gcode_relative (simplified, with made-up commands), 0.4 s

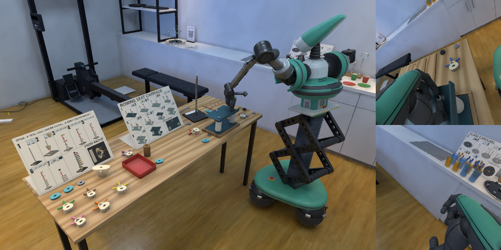R 546 -363 169, 27 22 -94, 64 -77 1, 34, tips 16 13 110, 15 80 110, 6 44 74, -10 40 66, -21 39 60. L 288 433 121, 0 0 -100, -66 75 0, 5, tips 18 -33 106, 18 -61 107, 6 -43 73, -10 -40 65, -22 -39 58. Base. Camera -1009 1512 940, 76 -43 -49, -49 -87 1

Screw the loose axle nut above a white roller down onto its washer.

T1 G91 G1 X0.0 Y0.0 Z0.0 A0.0 B0.0 C0.0 S34.0
T2 G91 G1 X0.1 Y-0.5 Z-0.4 A0.3 B0.0 C-7.7 S0.0
T2 M100 (thumb) 0.0 -1.5 -1.4
T2 M100 (index) 0.1 2.2 -0.7
T2 M100 (middle) -0.5 0.1 -1.2
T2 M100 (ring) 0.0 -0.3 -1.7
T2 M100 (little) 0.9 0.1 -0.6
